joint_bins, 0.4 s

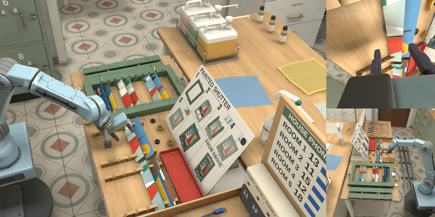R joints 46 23 11 91 -2 54 -146, 541 -310 896, 42 -2 -91, 91 -3 42, 57. Torso joints 291. Base. Camera 329 -1312 1968, 28 69 -67, 93 -36 2

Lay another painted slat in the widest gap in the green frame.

148 162 127 70 116 164 98 201 128 128 128 128
